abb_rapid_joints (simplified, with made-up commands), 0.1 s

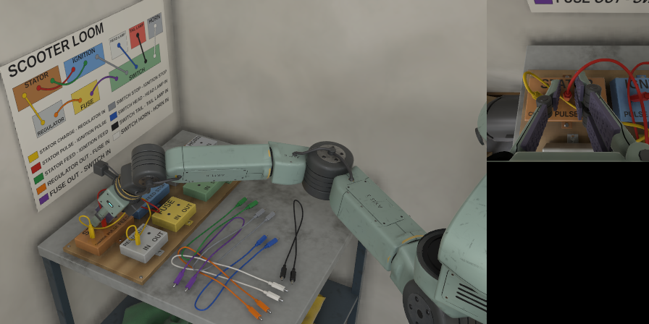R joints 30 97 -87 78 -110 64 44, 970 132 66, 63 12 -77, 18 -98 0, 21. Torso joints 579. Base. Camera 67 708 892, 53 -64 -56, -77 -64 -1
MoveAbsJ [29.5,96.9,-86.8,78.2,-110.2,63.9,43.8], v10, fine, tool0;
g_MoveTo 20.5;
Set_torso [578.8];
Set_base [0.0,0.0,0.0];

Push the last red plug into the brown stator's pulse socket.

MoveAbsJ [29.8,96.9,-86.7,78.7,-110.2,64.0,44.1], v20, fine, tool0;
Set_base [-0.1,0.0,0.0];
